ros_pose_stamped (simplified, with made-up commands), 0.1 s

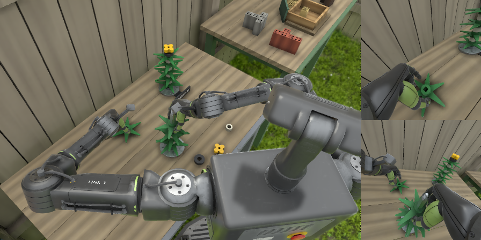R 381 198 922, -10 34 -93, 97 23 -1, 30, tips 16 15 125, 15 74 126, 6 45 63, -10 43 56, -22 42 51. L 477 388 806, 17 -35 -92, -89 -45 1, 38, tips 15 -11 125, 15 -84 126, 6 -44 74, -10 -40 66, -21 -39 60. Base. Camera -206 264 1730, 59 -9 -80, -12 -99 2
right_pose: {position: {x: 0.3812, y: 0.1983, z: 0.9221}, orientation: {x: -0.610, y: -0.772, z: -0.106, w: 0.147}}
right_gripper: {position: 0.0299}
right_thumb: {thumb_x: 0.0156, thumb_y: 0.0145, thumb_z: 0.1247}
right_index: {index_x: 0.0149, index_y: 0.0744, index_z: 0.1259}
right_middle: {middle_x: 0.0063, middle_y: 0.0446, middle_z: 0.0630}
right_ring: {ring_x: -0.0103, ring_y: 0.0430, ring_z: 0.0560}
right_little: {little_x: -0.0221, little_y: 0.0420, little_z: 0.0507}
left_pose: {position: {x: 0.4774, y: 0.3878, z: 0.8062}, orientation: {x: 0.834, y: -0.514, z: 0.169, w: 0.109}}
left_gripper: {position: 0.0379}
left_thumb: {thumb_x: 0.0149, thumb_y: -0.0106, thumb_z: 0.1247}
left_index: {index_x: 0.0150, index_y: -0.0835, index_z: 0.1257}
left_middle: {middle_x: 0.0064, middle_y: -0.0435, middle_z: 0.0741}
left_ring: {ring_x: -0.0097, ring_y: -0.0400, ring_z: 0.0659}
left_little: {little_x: -0.0211, little_y: -0.0388, little_z: 0.0598}
base: {forward: 0.0000, left: 0.0000, turn_left: 0.000}

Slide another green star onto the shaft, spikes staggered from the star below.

right_pose: {position: {x: 0.3813, y: 0.1984, z: 0.9218}, orientation: {x: -0.610, y: -0.772, z: -0.106, w: 0.147}}
right_gripper: {position: 0.0357}
right_thumb: {thumb_x: 0.0156, thumb_y: 0.0095, thumb_z: 0.1247}
right_index: {index_x: 0.0149, index_y: 0.0794, index_z: 0.1259}
right_middle: {middle_x: 0.0063, middle_y: 0.0441, middle_z: 0.0636}
right_ring: {ring_x: -0.0105, ring_y: 0.0433, ring_z: 0.0560}
right_little: {little_x: -0.0215, little_y: 0.0416, little_z: 0.0510}
left_pose: {position: {x: 0.4775, y: 0.3876, z: 0.8062}, orientation: {x: 0.834, y: -0.514, z: 0.168, w: 0.109}}
left_gripper: {position: 0.0382}
left_thumb: {thumb_x: 0.0150, thumb_y: -0.0103, thumb_z: 0.1247}
left_index: {index_x: 0.0150, index_y: -0.0837, index_z: 0.1257}
left_middle: {middle_x: 0.0064, middle_y: -0.0435, middle_z: 0.0736}
left_ring: {ring_x: -0.0098, ring_y: -0.0399, ring_z: 0.0659}
left_little: {little_x: -0.0209, little_y: -0.0388, little_z: 0.0598}
base: {forward: 0.0000, left: 0.0001, turn_left: -0.001}
